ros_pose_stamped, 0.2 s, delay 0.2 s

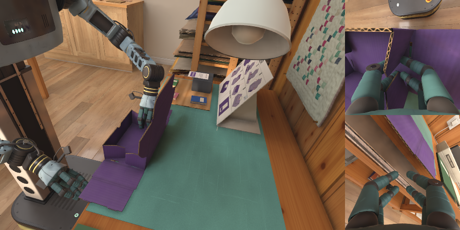R 312 -203 663, 88 -7 -46, 31 -65 69, 15, tips 19 -15 131, 19 16 131, -19 16 131, -19 -15 131. L 428 104 720, -1 -37 -93, 3 93 -37, 0, tips 18 2 129, 19 -12 132, -19 -12 131, -19 2 129. Base. Camera 642 -495 1246, -14 79 -59, 97 22 7
right_pose: {position: {x: 0.3124, y: -0.2032, z: 0.6626}, orientation: {x: 0.785, y: 0.339, z: 0.457, w: 0.244}}
right_gripper: {position: 0.0146}
right_thumb: {thumb_x: 0.0185, thumb_y: -0.0153, thumb_z: 0.1310}
right_index: {index_x: 0.0186, index_y: 0.0156, index_z: 0.1309}
right_middle: {middle_x: -0.0186, middle_y: 0.0155, middle_z: 0.1311}
right_ring: {ring_x: -0.0186, ring_y: -0.0154, ring_z: 0.1311}
left_pose: {position: {x: 0.4279, y: 0.1041, z: 0.7201}, orientation: {x: -0.015, y: -0.982, z: 0.190, w: 0.002}}
left_gripper: {position: 0.0000}
left_thumb: {thumb_x: 0.0184, thumb_y: 0.0018, thumb_z: 0.1287}
left_index: {index_x: 0.0186, index_y: -0.0122, index_z: 0.1324}
left_middle: {middle_x: -0.0186, middle_y: -0.0123, middle_z: 0.1314}
left_ring: {ring_x: -0.0186, ring_y: 0.0024, ring_z: 0.1286}
base: {forward: 0.0000, left: 0.0000, turn_left: 0.000}

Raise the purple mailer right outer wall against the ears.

right_pose: {position: {x: 0.3450, y: -0.2036, z: 0.6599}, orientation: {x: 0.791, y: 0.328, z: 0.459, w: 0.238}}
right_gripper: {position: 0.0151}
right_thumb: {thumb_x: 0.0185, thumb_y: -0.0154, thumb_z: 0.1311}
right_index: {index_x: 0.0186, index_y: 0.0158, index_z: 0.1309}
right_middle: {middle_x: -0.0186, middle_y: 0.0154, middle_z: 0.1311}
right_ring: {ring_x: -0.0186, ring_y: -0.0151, ring_z: 0.1313}
left_pose: {position: {x: 0.4279, y: 0.1027, z: 0.7120}, orientation: {x: -0.015, y: -0.982, z: 0.190, w: 0.002}}
left_thumb: {thumb_x: 0.0187, thumb_y: -0.0023, thumb_z: 0.1272}
left_index: {index_x: 0.0186, index_y: 0.0038, index_z: 0.1259}
left_middle: {middle_x: -0.0186, middle_y: 0.0025, middle_z: 0.1254}
left_ring: {ring_x: -0.0186, ring_y: -0.0055, ring_z: 0.1251}
base: {forward: 0.0001, left: 0.0001, turn_left: 0.000}
